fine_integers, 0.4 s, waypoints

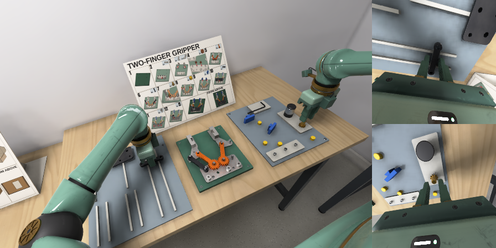R 441 -370 59, 1 0 -100, -1 -100 0, 23. L 551 208 23, 1 -1 -100, 100 -4 1, 24. Base. Camera 161 178 556, 67 -20 -72, -39 -92 -10
44103,-37033,5920,-31404,191,-89,2258,55082,20770,2330,22601,21693,26,2371,0,0,0

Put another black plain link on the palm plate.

44142,-37000,5944,-31353,266,-33,2258,55103,20743,2358,22572,21812,-46,0,-8,51,0
